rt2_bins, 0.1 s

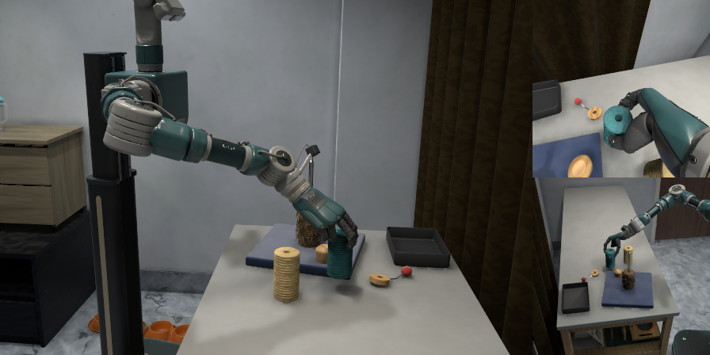R 640 -221 127, 25 41 -88, 86 -52 0, 50, tips 15 14 124, 24 79 126, 6 79 126, -10 43 56, -22 42 51. Base. Camera 817 -1363 574, -29 92 -26, 95 30 1

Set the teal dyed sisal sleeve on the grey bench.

0 129 128 121 128 128 128 164 130 137 124 128 123 127 128 124 127 128 128 128 128 128 128 128 128 128
